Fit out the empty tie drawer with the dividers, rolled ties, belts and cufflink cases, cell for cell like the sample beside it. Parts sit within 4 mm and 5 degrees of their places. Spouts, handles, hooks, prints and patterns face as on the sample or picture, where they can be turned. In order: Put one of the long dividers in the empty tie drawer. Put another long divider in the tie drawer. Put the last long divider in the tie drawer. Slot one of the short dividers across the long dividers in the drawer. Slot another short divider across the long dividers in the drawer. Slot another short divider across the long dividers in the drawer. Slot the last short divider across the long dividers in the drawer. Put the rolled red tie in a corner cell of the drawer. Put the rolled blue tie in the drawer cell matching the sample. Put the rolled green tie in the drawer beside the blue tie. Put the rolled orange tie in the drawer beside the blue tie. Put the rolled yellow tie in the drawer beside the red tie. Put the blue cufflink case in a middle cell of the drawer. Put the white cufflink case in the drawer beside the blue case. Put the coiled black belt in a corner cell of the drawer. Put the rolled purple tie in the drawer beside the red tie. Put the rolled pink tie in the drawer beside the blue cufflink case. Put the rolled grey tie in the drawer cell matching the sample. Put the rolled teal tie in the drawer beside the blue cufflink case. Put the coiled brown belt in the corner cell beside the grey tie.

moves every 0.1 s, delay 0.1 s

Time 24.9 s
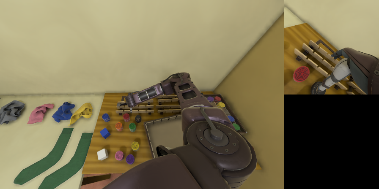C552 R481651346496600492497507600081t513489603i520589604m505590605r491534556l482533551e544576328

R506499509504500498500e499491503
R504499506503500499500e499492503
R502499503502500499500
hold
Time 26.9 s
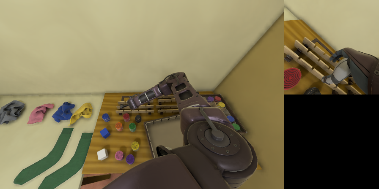C552 R484659350500600500497500600049t513508605i520569605m505571605r491534556l482533551e541577328

R501527499501501500500t500511500i500489500m500488500
R500518498t500510500i500495500m500490500
R500510499t500503500i500496500m500494500
Rt500501500i500499500m500499500
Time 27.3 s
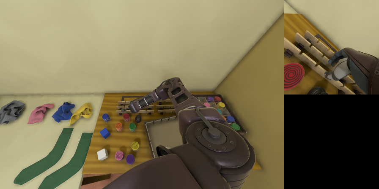C552 R484668350500600500498500600024t513521605i520557605m505557606r491534556l482533551e538583326

R500501499t500506498i500495499m500496499r500500499l500500499
Rt500501500i500499500m500499500r501500500
Rt500507498i500496499m500496498r500500499
Rt500499500i500501500m500501500r500500501
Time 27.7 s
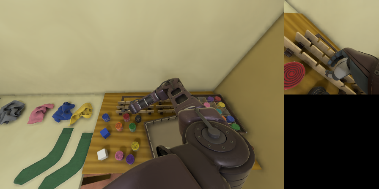C552 R484669350500600500498500600015t513526604i520553605m505554604r492534555l482533550e537584326

hold
Rt500497501
hold
R500503500
R500509500
R500516500
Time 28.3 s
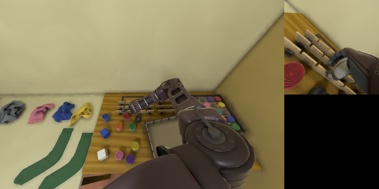C552 R484669350500600500498500600019t513523604i520555605m505555605r492534556l482533550e537584326

R499521500
R500521499t500505500i500496500m500496500
R499517499
R500511499t500505500i500496500m500495500
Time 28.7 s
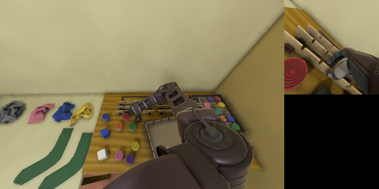C552 R485677350500600500498500600015t513525604i520553605m505553605r492534556l482533550e535588324

Rt500504500i500496500m500495500
Rt500504500i500496500m500495500
Rt500504500i500496500m500495500
Rt500504500i500496500m500495500
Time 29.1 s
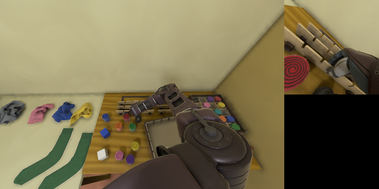C552 R485678350500600500498500600005t513530605i520548605m505548605r492534556l482533550e534590323

R499501499500500499500t500499500i500495500m500500499
Rt500503499i500499500m500499499
Rt501509497i499498499m500497498r500500499
R500500499t501515495i499496498m500494498r500500497l501500498
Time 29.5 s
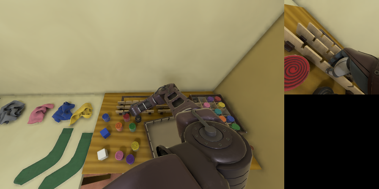C552 R484678350501600500498500600004t513530605i520546606m505546605r492534556l482533550e534590323

R500494500t502517494i498493497m499492497
R500486500t501515495l501501498e506486507
R499473499m499492496r500500498l501500498e510479510
R500464498t502515494r500500498l500500498e514475511
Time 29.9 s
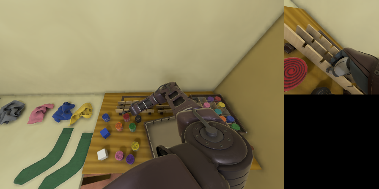C552 R485675351500600500498500600001t513532605i519546605m505546605r492534553l483533547e535588323

R506461496r500500498l500500498e521474510
R513466492500499500500e526476507
R526477484500497500500r500500498l500501498e534481502
R537489478500496500500e540485497
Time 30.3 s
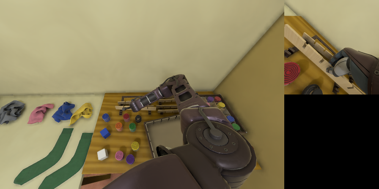C552 R488661349500600500497500600001t513532604i519546605m505546605r492534551l482533545e542579327

R548497472500496500500
R554500468500495500500t501514495r500501498l500501499
R558501466500495500500
R559502466499494500500e552486477
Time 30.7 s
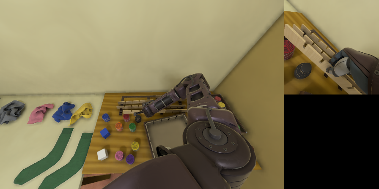C552 R507659338500600501491499600001t513532604i519546605m505546605r492534548l482534544e559575324

R558502466499494500500
R557502466500494500500r499501499l500500499
R556502467500495500500
R553501469500495500500
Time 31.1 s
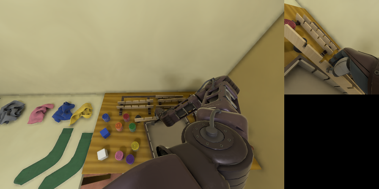C552 R530659325500600501483499599001t513532604i519546605m505546605r492535547l482535543e579570314

R546501473499496500500
R537502479500496499500
R524505487
R513508492
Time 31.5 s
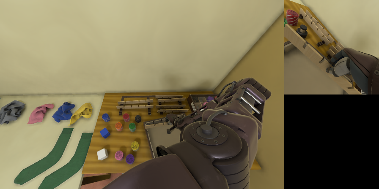C552 R547659316500600501477499597001t513532604i519546605m505546605r491535547l482535542e591564304

R505507496
R501504499499500500500
hold
hold
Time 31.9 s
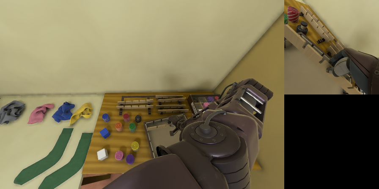C552 R549661314500600500477500597001t513532604i519546605m505545605r491535547l482535542e592564302

hold
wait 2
R498501501
hold
hold
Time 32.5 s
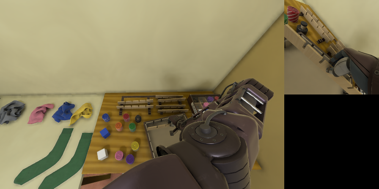C552 R549661314500600500477500597001t513532604i519546605m505545605r491535547l482535542e592564303

hold
R499503500502498500500
R499506501503496500500
R499509501504496499500
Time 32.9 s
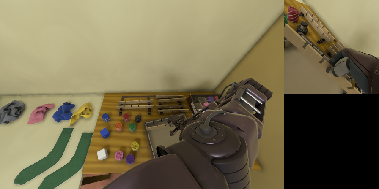C552 R549662315500600501476499597001t513532604i519546605m505545605r491535547l482535542e592564303

R499511501503497499500e499507499
R499512500502498500500e499507499
R499512499501499500500
R499511500t500514495i499493497m500492496r500501500
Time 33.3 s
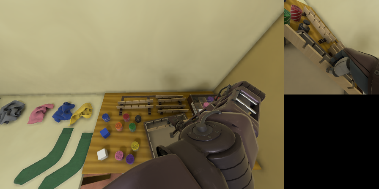C552 R549666315500600505472495596001t513532604i519546605m505545605r491535547l482535542e590568303

R499511500
R499507500
hold
hold
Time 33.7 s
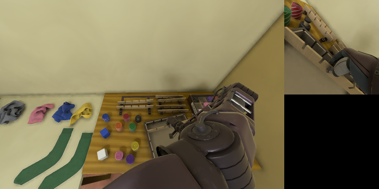C552 R549669315501600505472495596001t513532605i520546605m506545605r491536547l482535542e588571304

hold
hold
R499500499
R499499498
R499500498499500501500
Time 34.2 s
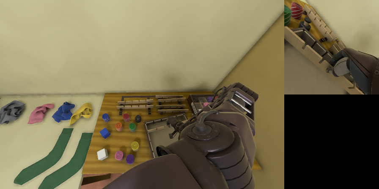C552 R549669315501600505472495596001t513532605i520546605m506545605r491536547l482535542e588571304

R499503499499500502500
R499504500499500503500
R499505500499500503500
R499504499
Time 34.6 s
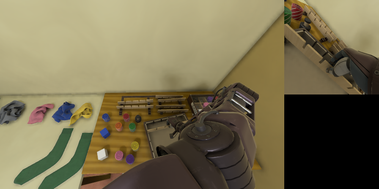C552 R549669315498600504472495596001t513532605i520546605m506545605r491536547l482535542e588571304

R499504499500500502500i499494498m498491496
R499503500
R499502500500500501500
hold
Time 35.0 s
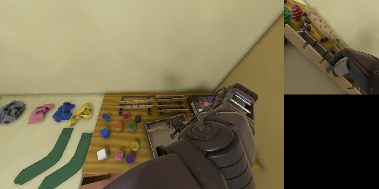C552 R549671315495600504472495596001t512532605i520546605m505545605r491536547l482535542e588571304

hold
R498506500500500499500
R498511500500500497500
R498515500499500496500
R498516500499500496500
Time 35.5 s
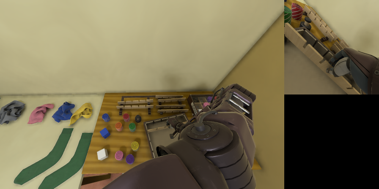C552 R549672315496600504472496596001t512532605i520546605m504545605r491536547l482535542e587573305

R498515500499500497500
R498512500
R500507500
hold
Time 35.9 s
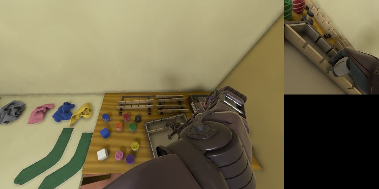C552 R549678315500600502472498596001t512532605i520546605m504545605r491536547l482535542e585577306

hold
hold
Rt501507498i499497499m500496498
R500502500t501500500i500500501m500499500
Rt500498500i500502500m500502500
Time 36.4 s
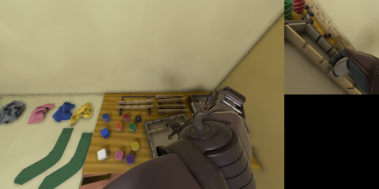C552 R549678315500600502472498596002t512531605i520546605m504545605r491536547l482535542e584577306

R499500500t500496500i500504500m500504500
R499495500t500494500i500508500m500508500r500500501l500500501
R499487501t500496500i500506500r500500503l500498504
R497478501499500500500m501504500r500499504l500499503
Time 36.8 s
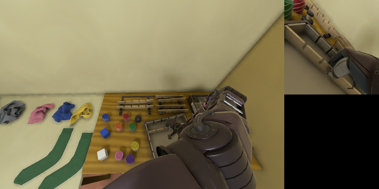C552 R549676315500600502472498596013t512526605i520552606m504551605r491536548l481535543e585577306

R494471504499501500500t500498500i500502500m501503500r500498506l501498503
R485474509499502500500i500502500l501500504
R476482516499503500500r500499503
R465493525499504500500
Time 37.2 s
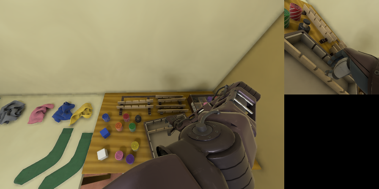C552 R545667318501600501474499596019t512524605i520555606m505555605r491534554l482533548e589569305

R456500532500504500500r500500501l500500501
R450504535500505500500
R447504537500506500500
R447504537500506500500e462515524
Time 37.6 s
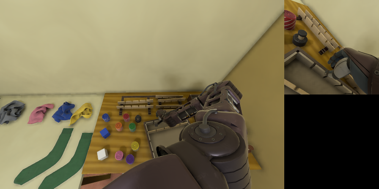C552 R529666330500600500480500598019t512523605i520555606m505555606r491534555l482533550e581574310

R447504538501506500500e458513524
R447504538501506500500e455512522
R447504537500506500500e453511518
R447504537500506500500e451510516
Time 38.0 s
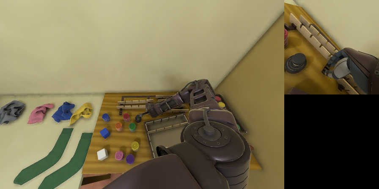C552 R509667345500600500488500599019t512523605i520555606m505555606r491534555l482533550e565580319

R450504535501506500500e452508512
R455503531501505500500e456507509
R464502525501504500500e464505505
R474502518501503500500e473503503
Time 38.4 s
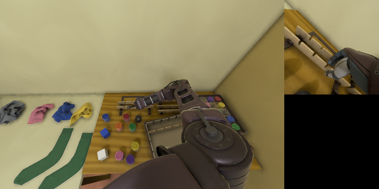C552 R490669358500600500496500600019t512523605i520555606m505555606r491534555l482533550e546584324

R482502511500502500500
R491501505
hold
R500500500501500500500
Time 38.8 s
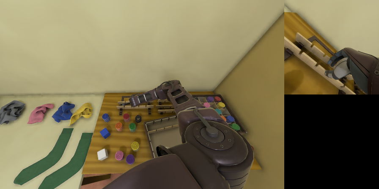C552 R484669362500600500498500600019t512523605i520555606m505555606r491534555l482533550e537586325

hold
hold
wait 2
R500501498
R500501497
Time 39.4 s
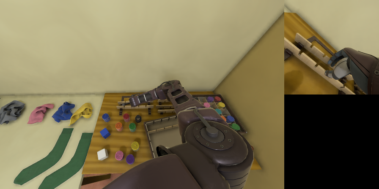C552 R484669362500600500498500600019t512523605i520555606m505555606r491534555l482533550e537586325

hold
R500500499
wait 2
R500506499
R500512499
